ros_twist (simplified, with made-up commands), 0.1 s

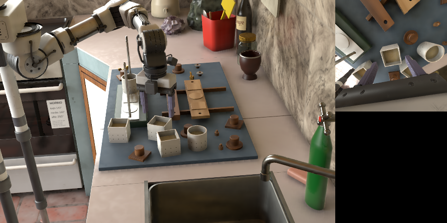R 650 -185 105, 0 0 -100, 90 -45 0, 76. Base. Camera 641 -1421 767, 3 88 -48, 100 -6 -6

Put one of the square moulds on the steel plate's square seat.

twist: {linear: {x: 0.000, y: 0.000, z: -0.079}, angular: {x: 0.00, y: 0.00, z: 0.00}}
gripper: {position: 0.076}
cmd_vel: {linear: {x: 0.000, y: 0.000}, angular: {z: 0.00}}
